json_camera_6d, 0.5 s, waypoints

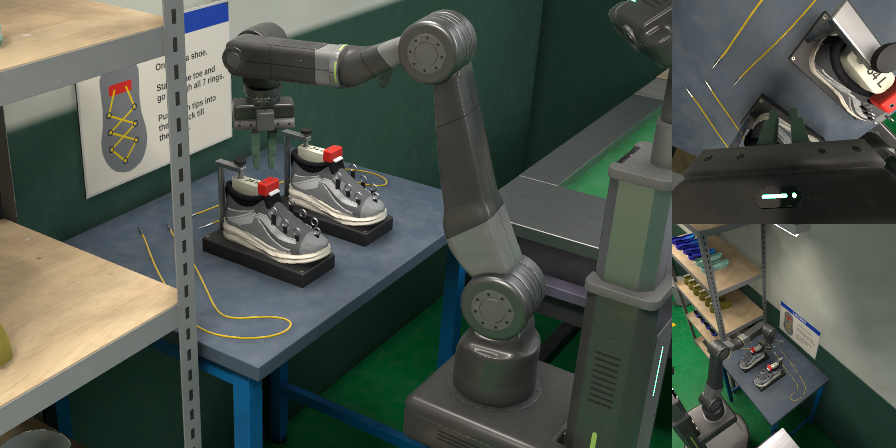R -136 -118 1873, -2 90 44, 99 -5 15, 16. Base. Camera 859, 3 -90 -44
{"arm": {"position": [-0.136, -0.118, 1.873], "rotation": [-0.160, -0.434, 0.887, 0.987, -0.053, 0.152], "gripper": 0.016}, "base": [0.000, 0.000, 0.000]}

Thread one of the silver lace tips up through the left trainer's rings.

{"arm": {"position": [-0.218, -0.061, 1.937], "rotation": [0.555, -0.350, 0.755, 0.832, 0.262, -0.490], "gripper": 0.016}, "base": [0.000, 0.000, 0.000]}
